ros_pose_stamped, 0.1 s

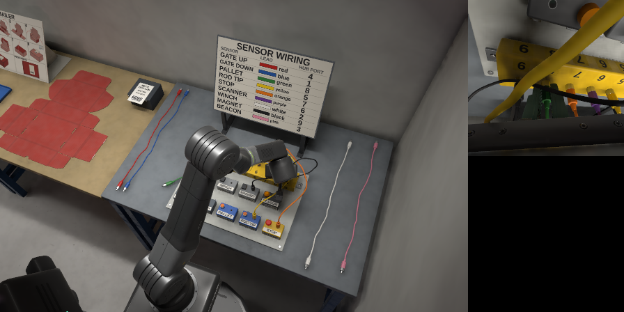R 590 -209 892, 48 15 -86, -29 96 0, 13. Base. Camera -119 -367 2116, 49 24 -84, 34 -94 -6
pose: {position: {x: 0.5903, y: -0.2085, z: 0.8920}, orientation: {x: -0.142, y: 0.955, z: 0.040, w: 0.258}}
gripper: {position: 0.0127}
base: {forward: 0.0000, left: 0.0000, turn_left: 0.000}

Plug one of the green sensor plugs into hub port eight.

pose: {position: {x: 0.5893, y: -0.2089, z: 0.8930}, orientation: {x: -0.143, y: 0.955, z: 0.041, w: 0.258}}
gripper: {position: 0.0277}
